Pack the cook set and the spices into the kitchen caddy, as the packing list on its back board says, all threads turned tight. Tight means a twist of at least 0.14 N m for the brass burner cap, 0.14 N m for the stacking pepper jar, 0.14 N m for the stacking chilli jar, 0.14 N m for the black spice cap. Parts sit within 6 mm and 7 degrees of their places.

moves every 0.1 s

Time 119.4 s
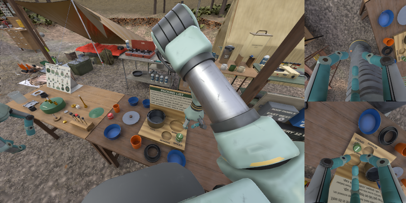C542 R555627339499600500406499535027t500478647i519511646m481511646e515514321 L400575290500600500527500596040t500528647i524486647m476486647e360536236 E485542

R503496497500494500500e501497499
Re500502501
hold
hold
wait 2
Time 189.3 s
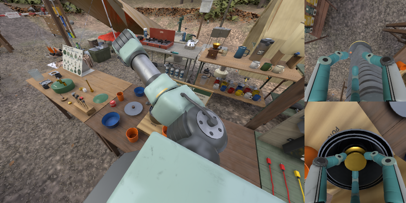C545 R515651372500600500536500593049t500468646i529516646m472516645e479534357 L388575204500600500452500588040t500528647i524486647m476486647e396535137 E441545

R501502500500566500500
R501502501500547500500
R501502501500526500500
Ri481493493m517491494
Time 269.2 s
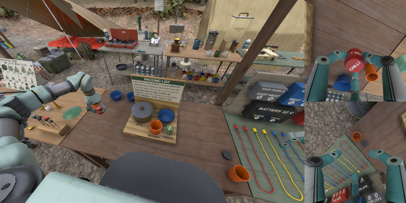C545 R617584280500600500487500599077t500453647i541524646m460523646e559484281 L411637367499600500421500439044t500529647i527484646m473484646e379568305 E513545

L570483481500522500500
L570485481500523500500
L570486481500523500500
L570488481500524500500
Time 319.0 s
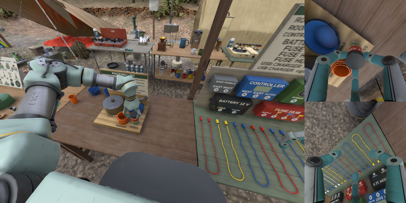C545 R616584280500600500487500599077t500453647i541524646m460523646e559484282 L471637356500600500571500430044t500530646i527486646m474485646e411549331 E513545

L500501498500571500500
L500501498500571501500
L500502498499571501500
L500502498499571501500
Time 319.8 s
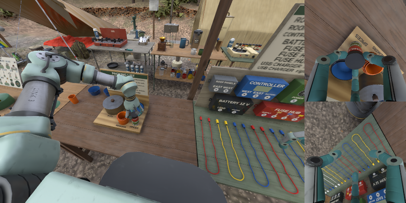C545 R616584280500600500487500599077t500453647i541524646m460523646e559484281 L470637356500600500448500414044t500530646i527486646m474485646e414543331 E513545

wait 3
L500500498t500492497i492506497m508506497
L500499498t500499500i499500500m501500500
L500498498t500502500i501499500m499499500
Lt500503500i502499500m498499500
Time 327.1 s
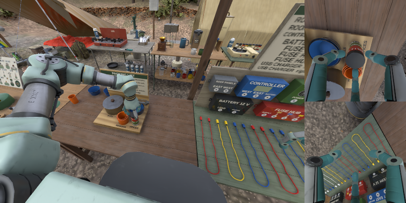C545 R616584280500600500487500599077t500453647i541524646m460523646e559484281 L471636356500600500541500409057t500537646i532482646m468482647e413546331 E513545

L500499498500426500500
L500499499500426500500
L500499499501426500500
L500498499501426500500
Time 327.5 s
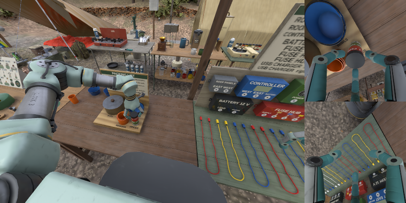C545 R616584280500600500487500599077t500453647i541524646m460523646e559484281 L471636356500600500596500473057t500537646i532482646m468482647e411550331 E513545

L500499498501427500500
L500499499500427500500
L500499499500426500500
L500498499500426500500e500511500
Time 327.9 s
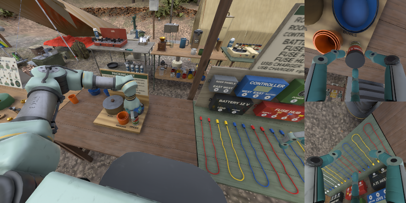C545 R616584280500600500487500599077t500453647i541524646m460523646e559484281 L471636356500600500583500556057t500537646i532482646m468482647e409554330 E513545

L500498499501426500500
L500499499501426500500t500497500i497502500m504502500
L501499499501426500500t500489500i490505500m511506500
L501499498500430500500t500489500i490505500
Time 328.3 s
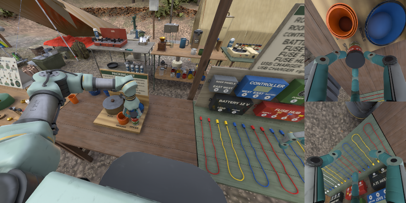C545 R616584280500600500487500599077t500453647i541524646m460523646e559484281 L471636356500600500499500600046t500531647i528484647m473484647e408559329 E513545

L500498499500451500500t500497499i496502499m505502498
L500499499500474500500t500488495i483510492m517510492
L500500499t500477489i470517482m530518482
L500501499500499500500t500472486i465520477m535520477
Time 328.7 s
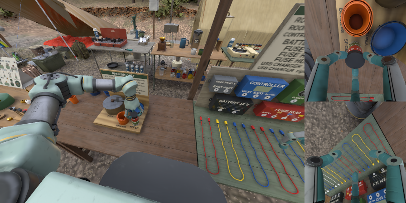C545 R616584280500600500487500599077t500453647i541524646m460523646e559484281 L471637356500600500467500594043t500529646i526486646m474486646e408561329 E513545

L500501498500506500500i466519479
L500502498500516500500m534519478
L500502498500536500500i466519479
L500502499500555500500
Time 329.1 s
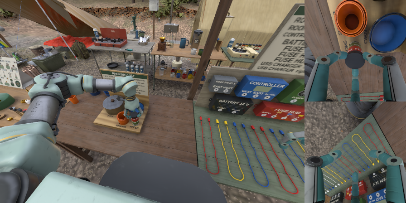C545 R616584280500600500487500599077t500453647i541524646m460523646e559484281 L471637356500600500483500599042t500528645i526485645m474486646e408561329 E513545

L500502499500568500500
L500502499500573500500
L500502498500574500500
L500502498500575501500
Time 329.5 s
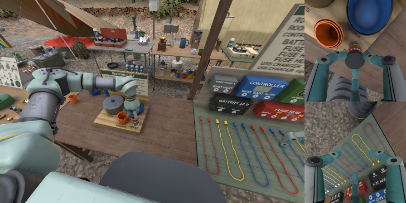C545 R616584280500600500487500599077t500453647i541524646m460523646e559484282 L471637356500600500560500580042t500528645i526485645m474486646e409557330 E513545

L500503499500575501500e509487504
L500504499500575500500
L499506499499575500500
L499507499499575500500
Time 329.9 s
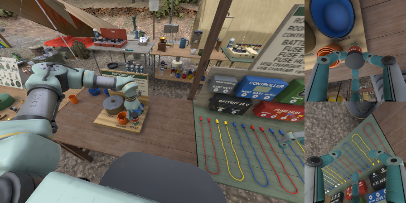C545 R616584280500600500487500599077t500453647i541524646m460523646e559484282 L471638356500600500600500505042t500528645i526485645m474486646e410552331 E513545

L499509499500575500500
L499510499500575500500
L499510499500575501500
L499511499499575501500
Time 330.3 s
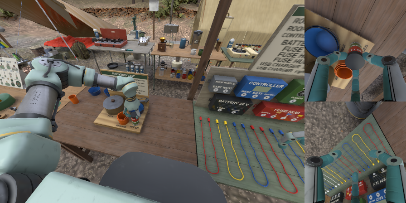C545 R616584280500600501487499599077t500453647i541524646m460523646e559485283 L471638357500600501568501427042t500528645i525485645m473486645e412549332 E513545

L499510499499575501500
L499510499499575500500
L498510499499575500500
L498510499499571500500
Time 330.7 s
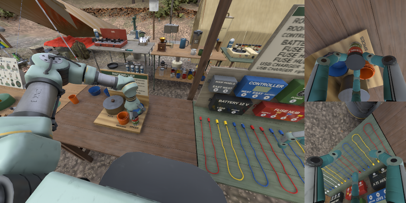C545 R616584280500600501487499599077t500453647i541524646m460523646e559485283 L471638357500600500488500401042t500528645i522483644m471488645e414545333 E513545

L499510499500551500500
L499510499500528500500
hold
hold
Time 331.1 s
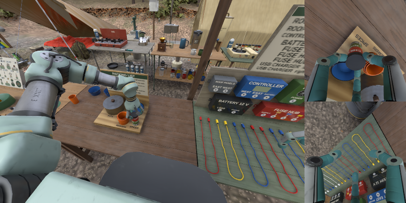C545 R616584280500600501487499599077t500453647i541524646m460523646e559485283 L471638357500600501448500415042t500529645i521483644m470490645e415544333 E513545

Lt500474488i472522482
hold
L499506499
L499501499
L499499499t500486495i485512493m521508492
Lt500500499i499500500m500501500
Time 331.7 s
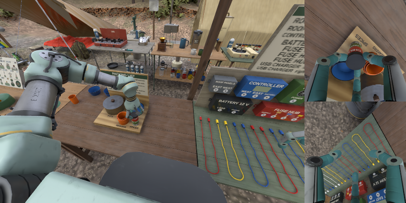C545 R616584280500600500487500599077t500453647i541524646m460523646e559485282 L471638356499600500447500415043t500529645i522483644m470489645e415543332 E513545

Lt500501500i500499500m499500500
Lt500502500i501498500m498499500
L499500498500501500500t500502500i502498500m498499500
Lt500501500m499499500
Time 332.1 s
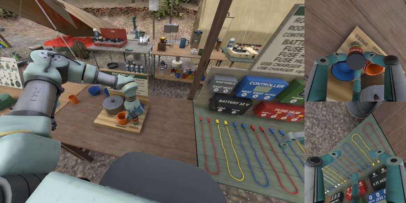C545 R616584280500600500487500599077t500453647i541524646m460523646e559484282 L471638356500600500446500416049t500533645i524481644m467489645e415543332 E513545

hold
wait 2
L500498499
L500496499500497500500
L500493499500491500500
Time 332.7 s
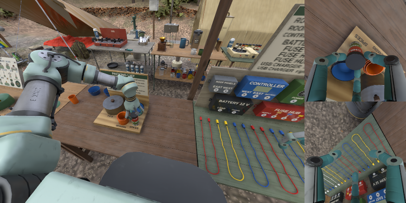C545 R616584280500600500487500599077t500453647i541524646m460523646e559484281 L471638356500600500447500415050t500533645i525481645m467488646e415543332 E513545

L501488499500485500500
L501482499500481500500
L500478498500483500500e499487497
L498477497t500501501i503500501m500497501
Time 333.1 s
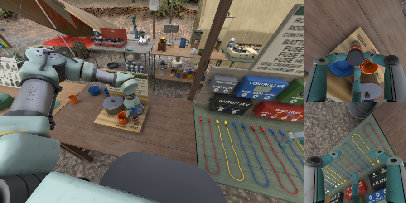C545 R616584279500600500487500599077t500453647i541524646m460523646e559484281 L471633356500600500464500407051t500533645i525480645m467488646e414540331 E513545

L494480493500497500500t500503501i505501501m501496501
L488483488500503500500t500503501i506501502m501495501
L481487483500508500500
L475490478500511500500i503500501m500498500
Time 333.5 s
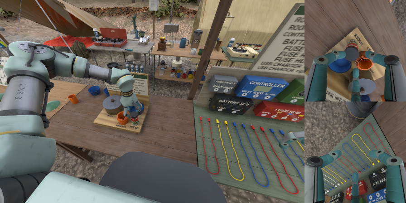C545 R616584280500600500487500599077t500453647i541524646m460523646e559484281 L467627353500600500463500407056t500536646i530482646m468483647e409535328 E513545

L472493476500513500500t500501500
L473495476500512500500m500499500
L476496479500510500500e475503485
L481498483500507500500e479507488
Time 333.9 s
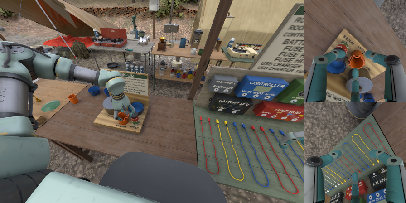C545 R616584280500600500487500599077t500453647i541524646m460523646e559484281 L459625346500600500452500412057t500537646i532482647m468482647e400534322 E513545

L488498489e485508492
L494499494500502501500e493505497
hold
L500499498
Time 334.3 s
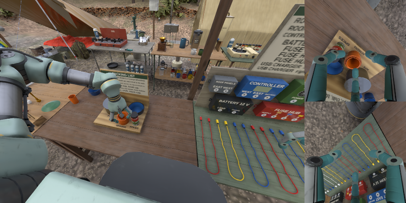C545 R616584280500600500487500599077t500453647i541524646m460523646e559484282 L455625343500600500447500415057t500537646i532482647m468482647e396536320 E513545

L501498498500500500500
hold
hold
L500499499 B498503496
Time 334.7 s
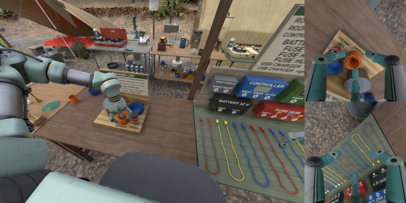C545 R616584280500600500487500599077t500453647i541524646m460523646e559484282 L455625343500600500447500415057t500537646i532482647m468482647e395536319 E513545

B494509488
B490517479
B487524472
B483531465
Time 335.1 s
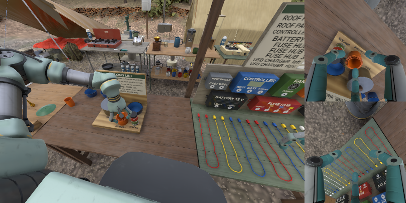C545 R616584279500600500487500599077t500453647i541524646m460523646e559484282 L454625342499600500447500415057t500537646i532482647m468482647e394536318 E513545

B480537457
B477542450
B475547444
L500499500 B472552439
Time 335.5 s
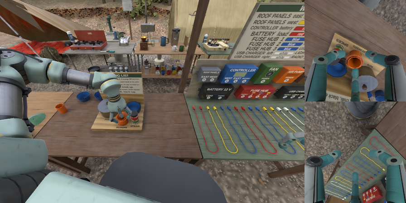C545 R616584280500600500487500599077t500453647i541524646m460523646e559484282 L455625343500600500447500415057t500537646i532482647m468482647e395537320 E513545

B471556434
B470559431
B469561428
B467562426
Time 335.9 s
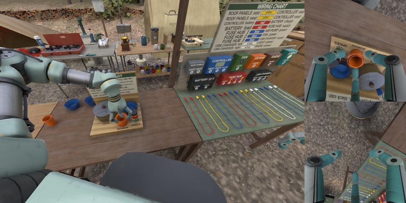C545 R616584280500600501487499599077t500453647i541524646m460523646e559484282 L455625343500600500447500415057t500537646i532482647m468482647e395537320 E513545

B467563426
B467564426
B468563427
B469561429
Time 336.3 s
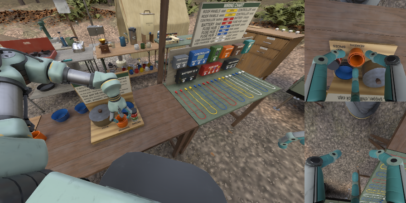C545 R617584280500600501487499599077t500453647i541524646m460523646e561484285 L455625343500600500447500415057t500537646i532482647m468482647e397537319 E513545

B470558432
B472555435
B474550440
B476545446
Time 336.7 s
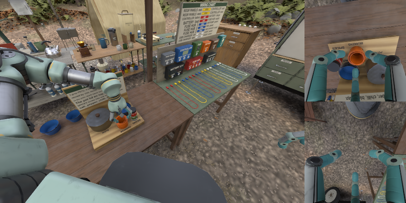C545 R617584280500600501487500599077t500453647i541524646m460523646e562485284 L455625343500600500447500415057t500537646i532482647m468482647e397537319 E513545

B478540452
B481535459
B484528466
B487521474
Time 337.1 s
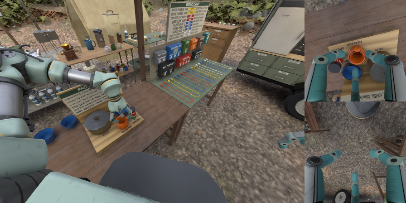C545 R617584280500600501487500599077t500453647i541524646m460523646e561485282 L455625343500600500447500415057t500537646i532482647m468482647e397537320 E513545

B491515482
B496508491
hold
hold
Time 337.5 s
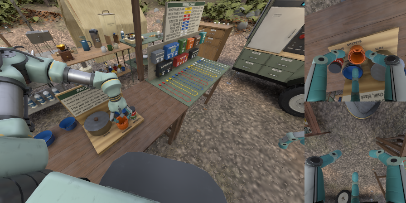C545 R617584280500600501487500599077t500453647i541524646m460523646e561485282 L456625343500600500447500415057t500537646i532482647m468482647e397536320 E513545

hold
hold
hold
hold
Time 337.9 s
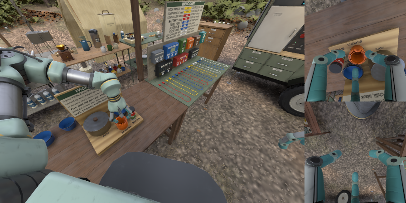C545 R616584280500600500487500599077t500453647i541524646m460523646e559484281 L455625343500600500447500415057t500537646i532482647m468482647e395536320 E513545

hold
hold
hold
hold
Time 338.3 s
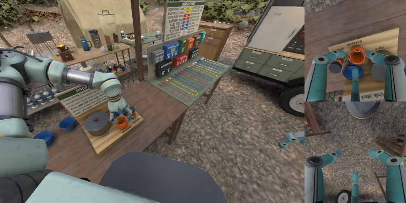C545 R616584280500600500487500599077t500453647i541524646m460523646e559484281 L455625343500600500447500415057t500537646i532482647m468482647e395536319 E513545

hold
hold
L496493495500499500500
L490488492500497500500
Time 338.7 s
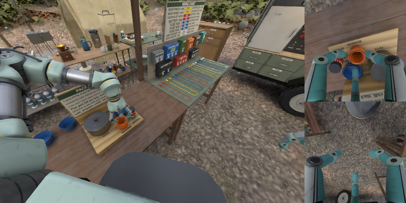C545 R616584280500600500487500599077t500453647i541524646m460523646e559484281 L454624342500600500448500415057t500537646i532482647m468482647e395536319 E513545

L480485485500494500500
L470485478500491500500e467503472
L457488471500488500500e455514460
L448490466500485500500t500502500i502499500m498499500e447526448
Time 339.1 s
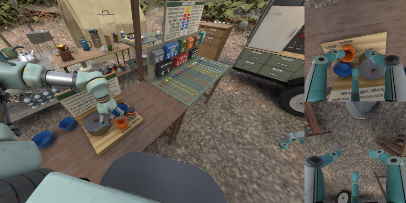C545 R616584280500600500487500599077t500453647i541524646m460523646e559484281 L445620336500600500456500410057t500537646i532482647m468482647e384537310 E513545

L441492465500481500500e446531438
L439493464500479500500t500504500i504498500m496497500e450537431
L438495466500477501500t500505500i504498500m496497500
L438496467500476501500i504498500
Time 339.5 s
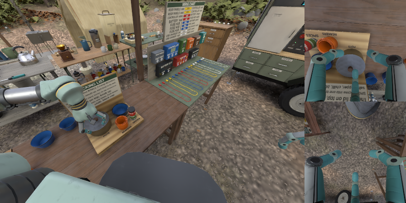C545 R617584280500600500487500599077t500453647i541524646m460523646e560484282 L422618324500600500481501402067t500542646i535479647m464479647e366550287 E513545

L437498470500475501500t500506500i506497500m495497500
L437498472499474500500t500504500i504498500
L436498475499473500500t500508500i507496500m493496500e489530433
L434498478499473501500t500504500i503498500m496498500e493514439
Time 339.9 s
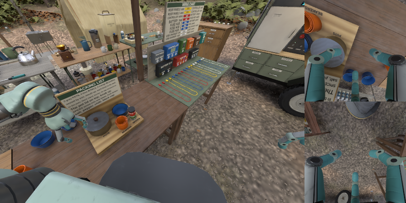C545 R617584280500600500487500599077t500453647i541524646m460523646e560485282 L400618315501600500512500401081t500549646i542476647m458476647e359563261 E513545

L433499483500472501500t500508500i508495500m492496500e497499450
L432498487500472502500t500503500i504498500m497498500e498489458
L431498492500472501500t500509500i508495500m492495500e499482469
L431499496500473501500t500503500i503498500m497498500e500481481
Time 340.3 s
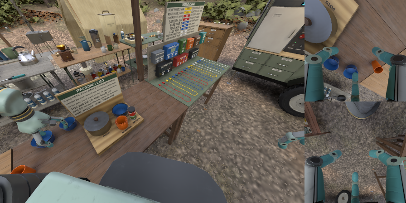C545 R617584280500600500487500599077t500453647i541524646m460523646e560485282 L377618311501600500544499410096t500556646i549472647m452472647e358562244 E513545

L431500502500473501500t500510500i508495500m491495500e499483491
L431501506500474501500t500503500i503498500m497498500e500492501
L432505511500474501500t500510500i509495500m491495500e499497513
L434507515500475501500t500502501i502499500m498499500e499500522
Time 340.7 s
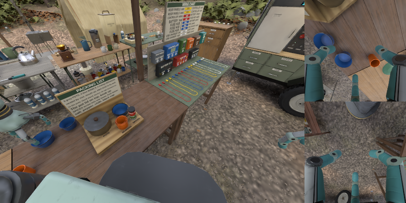C545 R617584280500600500487500599077t500453647i541524646m460523646e560485282 L356619313501600500567499426109t500563646i554469647m446469647e358558243 E513545

L436514518500476501500t500507500i506497499m494497499e500502531
L438520521500478501500m496498500e501505540
L445529522500480501500i504498500e503503545
L454538521500482501500
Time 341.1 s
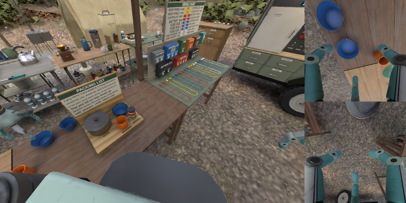C545 R617584280500600500487500599077t500453647i541524646m460523646e560485282 L332628321502600499586498449123t500569647i560466647m440465647e358559255 E513545

L467542516501485502500
L479540511501488502500
L489533505501492502500
L495525502501494501500
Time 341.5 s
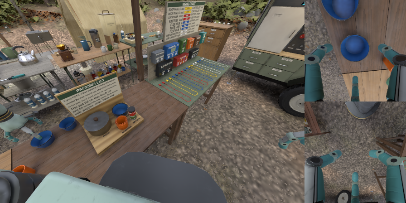C545 R617584280500600500487500599077t500453647i541524646m460523646e560484282 L325641325500600500592499461123t500570646i560465647m440465647e360559267 E513545

L499514500
hold
L501500499
hold
hold
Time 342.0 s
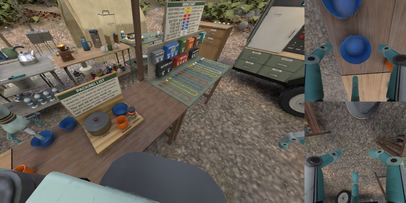C545 R617584280500600500487500599077t500453647i541524646m460523646e560484282 L324644325500600500593500463123t500570646i560465647m440465647e360559270 E513545

hold
L503504499
L504511499
L504519499
L502523499
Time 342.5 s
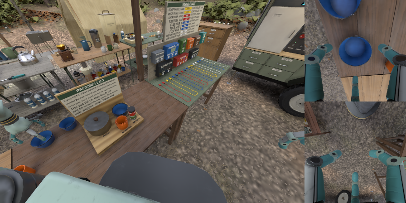C545 R617584280500600500487500599077t500453647i541524646m460523646e560485282 L325648325500600500593500463123t500570646i560465647m440465647e361559272 E513545

L501523499
L501520499500500501500
L501515499
L501511498
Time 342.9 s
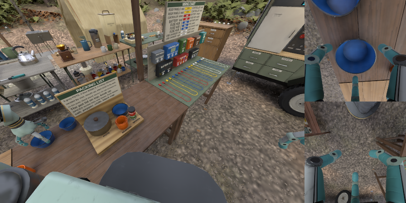C545 R617584280500600500487500599077t500453647i541524646m460523646e560484282 L325656325500600500593500463123t500570646i560465647m440465647e363561277 E513545

hold
L501501498
hold
Lt500494500i497502500m503501500
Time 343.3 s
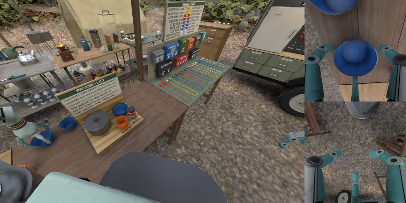C545 R617584280500600500487500599077t500453647i541524646m460523646e560484282 L325658325500600500593500463123t500569646i560465647m440465647e363561278 E513545

Lt500486500i490506500m510505500
Lt500488500i490506500m510505500
Li491505500m509506500
Lt500505500i498501500m501501500
